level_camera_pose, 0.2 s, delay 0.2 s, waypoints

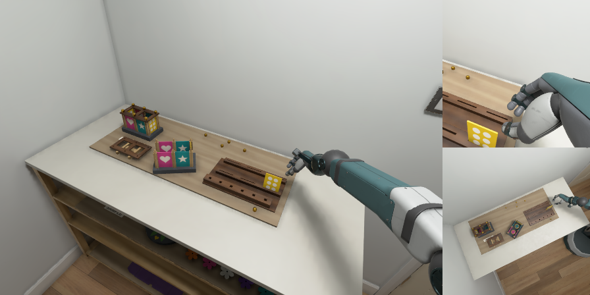R 274 589 635, -44 86 24, 49 0 87, 20, tips 15 29 124, 24 65 125, 6 65 125. Base. Camera 724, 3 62 79, 100 -4 0
R568647409456586524549500587020t500500500i500500500m500500500 B500500500

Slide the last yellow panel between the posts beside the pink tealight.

R558651410455586522544500590021m500499500
